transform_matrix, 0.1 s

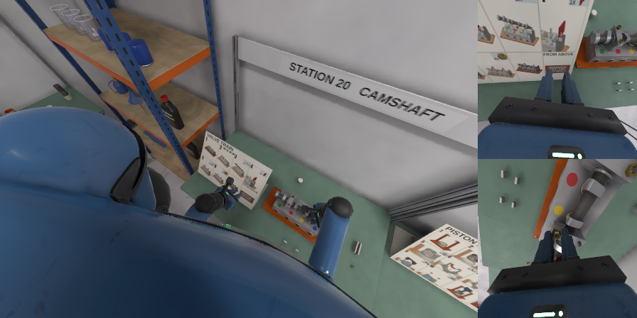R 384 -215 147, 0 0 -100, 90 44 0, 19. L 311 155 209, 61 -22 -76, -35 -94 0, 21. Base. Camera 91 31 936, 46 24 -85, 46 -89 0
right matrix: -0.436 0.900 0.003 0.384 0.900 0.436 0.001 -0.215 0.000 0.003 -1.000 0.147; gripper: 0.019
left matrix: 0.715 -0.348 0.607 0.311 -0.267 -0.937 -0.223 0.155 0.646 -0.002 -0.763 0.209; gripper: 0.021
base: 0.000 0.000 0.000

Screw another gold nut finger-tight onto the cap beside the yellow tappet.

right matrix: -0.810 0.587 0.002 0.384 0.587 0.810 0.002 -0.216 0.000 0.003 -1.000 0.147
